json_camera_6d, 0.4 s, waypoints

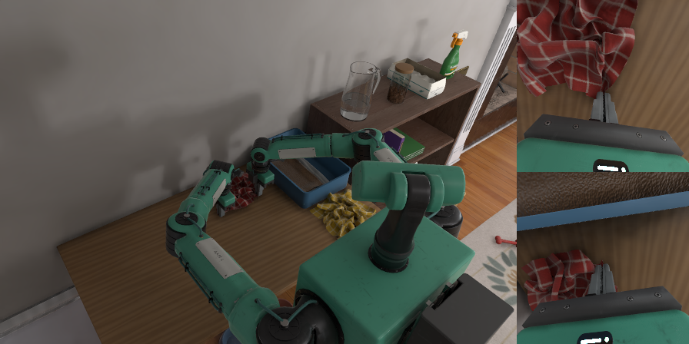R 1 77 1644, -5 75 66, 63 54 -56, 2. L -138 149 1555, -7 72 69, 61 58 -54, 2. Base. Camera 1158, 4 -75 -66
{"right": {"position": [0.001, 0.077, 1.644], "rotation": [0.778, -0.383, 0.498, 0.626, 0.540, -0.562], "gripper": 0.002}, "left": {"position": [-0.138, 0.149, 1.555], "rotation": [0.786, -0.391, 0.478, 0.614, 0.577, -0.538], "gripper": 0.002}, "base": [0.000, 0.000, 0.000]}

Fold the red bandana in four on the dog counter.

{"right": {"position": [0.001, 0.077, 1.644], "rotation": [0.778, -0.383, 0.498, 0.626, 0.539, -0.563], "gripper": 0.006}, "left": {"position": [-0.140, 0.150, 1.560], "rotation": [0.786, -0.390, 0.480, 0.615, 0.574, -0.540], "gripper": 0.003}, "base": [0.000, 0.000, 0.000]}
